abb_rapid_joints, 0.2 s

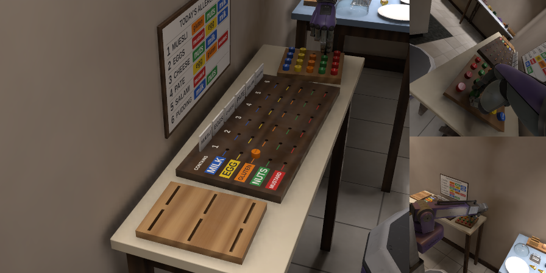R joints 23 78 85 32 -97 -121, 532 -104 47, 0 0 -100, -12 99 0, 13, tips 15 33 122, 23 61 123, 6 61 123, -8 29 65, -17 30 57. Torso joints 687. Base. Camera 278 1533 742, 32 -78 -54, -93 -37 -2
MoveAbsJ [22.6,77.8,85.1,31.7,-96.9,-121.3], vmax, fine, tool0;
g_MoveTo 13.3;
Set_thumb [15.4,32.6,121.8];
Set_index [23.3,60.7,122.5];
Set_middle [6.1,61.2,122.9];
Set_ring [-7.8,28.6,64.9];
Set_little [-16.7,30.5,56.8];
Set_torso [687.3];
Set_base [0.0,0.0,0.0];

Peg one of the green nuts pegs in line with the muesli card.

MoveAbsJ [21.6,79.7,79.2,31.9,-98.4,-119.2], vmax, fine, tool0;
g_MoveTo 0.0;
Set_thumb [16.3,46.3,116.9];
Set_index [22.6,56.3,121.6];
Set_middle [6.1,54.3,119.9];
Set_ring [-8.1,28.9,63.8];
Set_little [-15.5,30.7,58.2];
